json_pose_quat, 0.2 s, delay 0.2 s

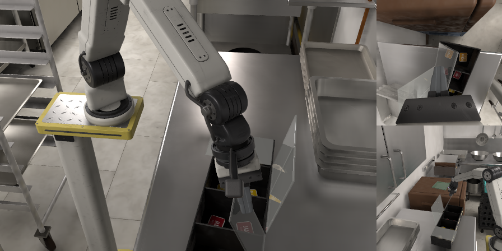R 473 -372 1125, 26 -27 -93, -96 -19 -21, 0. Camera 431 -791 1640, -10 77 -63, 99 12 -1
{"arm": {"position": [0.473, -0.372, 1.125], "rotation": [0.017, 0.748, -0.637, 0.188], "gripper": 0.000}}

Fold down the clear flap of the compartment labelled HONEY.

{"arm": {"position": [0.404, -0.362, 1.064], "rotation": [0.026, 0.720, -0.670, 0.176]}}
